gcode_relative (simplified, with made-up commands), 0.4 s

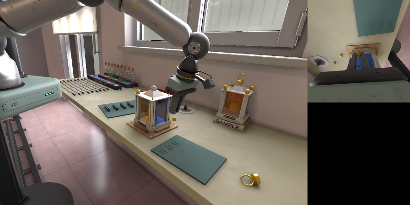R 652 151 837, -21 14 -97, -52 -85 -1, 14. Base. Camera 715 -400 1052, -23 91 -33, 96 26 5

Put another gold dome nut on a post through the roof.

G91 G1 X-1.7 Y3.1 Z50.5 A1.9 B-3.7 C12.9 S0.0
